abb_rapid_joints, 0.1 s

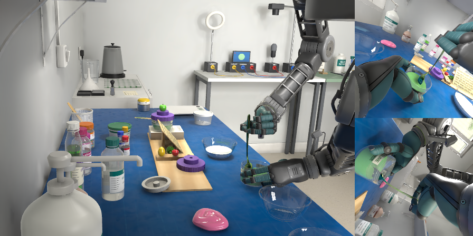R joints -40 27 -26 108 141 -37 130, 249 -41 152, 92 39 -4, -39 92 7, 0, tips 18 39 105, 20 50 106, 7 45 63, -10 43 56. L joints 24 16 -126 85 -55 -89 -165, 210 -32 25, 49 -74 -46, -84 -54 -2, 71, tips 15 -6 124, 24 -91 125, 6 -92 125, -10 -43 56. Torso joints 494. Base. Camera 584 889 433, -15 -96 -25, -99 14 3
T_ROB_R: MoveAbsJ [-39.7,27.5,-26.4,108.3,140.6,-36.8,130.4], vmax, fine, tool0;
T_ROB_R: g_MoveTo 0.0;
T_ROB_R: Set_thumb [18.1,39.3,105.1];
T_ROB_R: Set_index [19.6,49.8,106.3];
T_ROB_R: Set_middle [6.5,45.4,62.9];
T_ROB_R: Set_ring [-10.0,43.2,56.1];
T_ROB_L: MoveAbsJ [23.6,16.4,-125.6,84.7,-54.6,-88.6,-164.6], vmax, fine, tool0;
T_ROB_L: g_MoveTo 70.5;
T_ROB_L: Set_thumb [15.2,-5.9,124.5];
T_ROB_L: Set_index [24.0,-91.4,125.4];
T_ROB_L: Set_middle [6.4,-91.5,125.1];
T_ROB_L: Set_ring [-9.8,-43.2,55.9];
Set_torso [494.0];
Set_base [0.0,0.0,0.0];

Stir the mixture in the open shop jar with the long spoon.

T_ROB_R: MoveAbsJ [-43.0,27.0,-25.8,108.9,140.7,-38.1,128.0], vmax, fine, tool0;
T_ROB_R: Set_thumb [21.3,54.4,96.1];
T_ROB_R: Set_index [22.6,36.9,97.3];
T_ROB_R: Set_ring [-9.9,42.7,56.2];
T_ROB_L: MoveAbsJ [23.7,16.5,-125.7,84.7,-54.6,-88.6,-164.7], vmax, fine, tool0;
T_ROB_L: g_MoveTo 55.8;
T_ROB_L: Set_thumb [17.0,-39.9,119.4];
T_ROB_L: Set_index [22.8,-73.6,125.4];
T_ROB_L: Set_middle [5.5,-75.8,123.3];
T_ROB_L: Set_ring [-9.8,-43.3,55.9];
Set_base [0.0,0.1,0.0];
